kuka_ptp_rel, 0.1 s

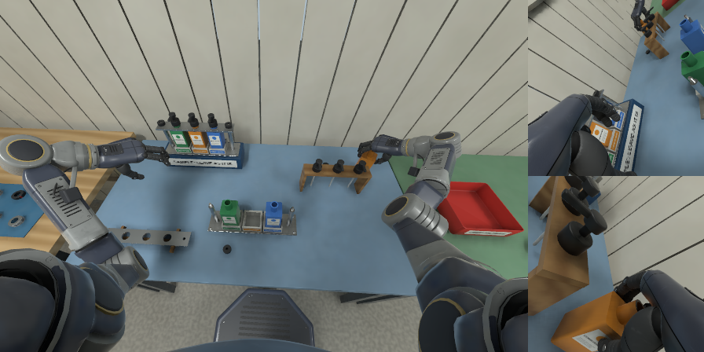R joints 28 60 19 30 35 -84 -106, 651 -387 96, 33 7 -94, 46 86 22, 47, tips 15 15 124, 24 77 125, 7 77 125, -10 40 62, -21 40 56. L joints 53 36 -8 97 67 -111 -66, 448 350 226, 32 -11 -94, -52 81 -27, 71, tips 15 -4 124, 24 -89 125, 6 -89 125, -10 -40 66, -22 -39 60. Torso joints 608. Base. Camera 108 4 661, 60 3 -80, 5 -100 0

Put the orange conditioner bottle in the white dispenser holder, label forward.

R: GRIP(32.6)
R: SET_ring({ring_x 0.0, ring_y -0.1, ring_z -1.3})
R: SET_little({little_x -0.3, little_y 1.1, little_z -1.3})
L: GRIP(70.7)
